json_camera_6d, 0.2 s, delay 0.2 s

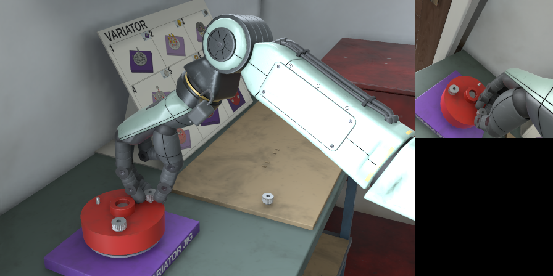R -83 78 728, 0 90 43, -93 -15 33, 10, tips 20 42 148, 31 71 150, 8 72 149, -13 48 74. Camera 1278, 0 -90 -43
{"arm": {"position": [-0.083, 0.078, 0.728], "rotation": [-0.360, 0.405, -0.840, -0.933, -0.155, 0.325], "gripper": 0.010, "thumb": [0.020, 0.042, 0.148], "index": [0.031, 0.071, 0.150], "middle": [0.008, 0.072, 0.149], "ring": [-0.013, 0.048, 0.074]}}

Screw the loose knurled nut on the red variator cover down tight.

{"arm": {"position": [-0.085, 0.078, 0.727], "rotation": [-0.629, 0.336, -0.701, -0.777, -0.269, 0.569], "gripper": 0.000, "thumb": [0.021, 0.060, 0.142], "index": [0.030, 0.063, 0.147], "middle": [0.007, 0.064, 0.146], "ring": [-0.013, 0.049, 0.071]}}
